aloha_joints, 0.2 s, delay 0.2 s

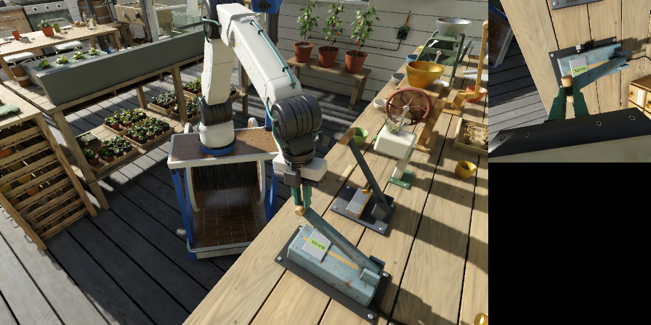R joints -15 21 90 7 60 -123, 855 161 194, 14 15 -98, 69 70 20, 14. Camera 1274 -30 674, -77 9 -63, 13 99 -2
[-0.263, 0.370, 1.562, 0.122, 1.041, -2.154, 0.13]

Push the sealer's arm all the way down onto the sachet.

[-0.318, 0.496, 1.251, 0.015, 1.359, -2.043, 0.12]
